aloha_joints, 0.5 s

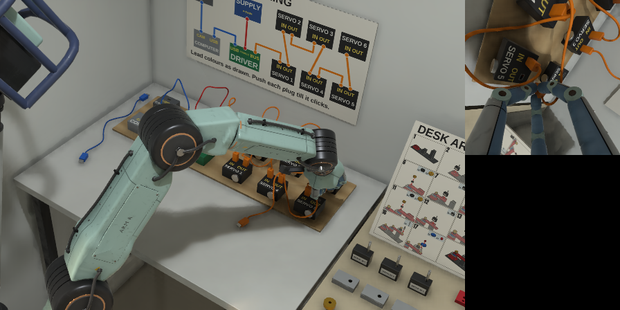R joints 34 17 86 43 46 -57, 587 -249 85, 55 9 -83, 83 -2 55, 14, tips 0 -18 147, 11 -6 143, -13 -6 143. Torso joints 55. Base. Camera -564 -673 1152, 66 40 -64, 56 -83 5
[0.587, 0.298, 1.507, 0.746, 0.795, -0.994, 0.10, 0.000, -0.018, 0.147, 0.011, -0.006, 0.143, -0.013, -0.006, 0.143, 0.055, 0.000, 0.000, 0.000]

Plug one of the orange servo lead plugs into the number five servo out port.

[0.602, 0.263, 1.568, 0.767, 0.787, -1.032, 0.17, 0.000, -0.016, 0.146, -0.021, -0.010, 0.120, 0.019, -0.009, 0.121, 0.055, 0.000, 0.000, 0.000]
